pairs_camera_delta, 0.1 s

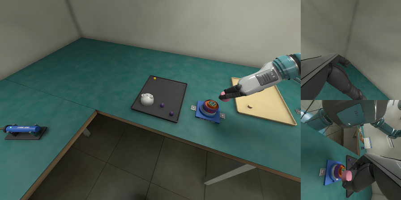R 271 -17 423, -20 25 95, -92 28 -27, 18, tips 15 24 124, 15 70 125, 6 45 63. L -112 -263 198, 52 -10 85, 76 51 -40, 96, tips 15 12 123, 21 -106 124, 4 -106 125. Base. Camera 406, 0 -66 -75

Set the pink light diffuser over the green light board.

R: position x=-28 y=+4 z=+0 rotation rx=+0.0 ry=-1.4 rz=-1.5 grip=-15 thumb thumb_x=+1 thumb_y=+8 thumb_z=-2 index index_x=+1 index_y=-7 index_z=-1 middle middle_x=+0 middle_y=+0 middle_z=+0 | L: position x=+0 y=+0 z=+0
